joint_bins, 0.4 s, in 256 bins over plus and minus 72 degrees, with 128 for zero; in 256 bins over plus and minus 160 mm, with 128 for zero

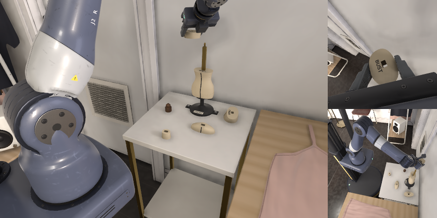R joints 7 36 76 -125 -55 -87, 645 75 309, 43 62 -65, 80 -60 -4, 57. Torso joints 482. Base. Camera -46 -388 507, 63 57 -54, 64 -76 -5

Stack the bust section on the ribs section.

137 139 108 127 94 111 118 128 128 128 128
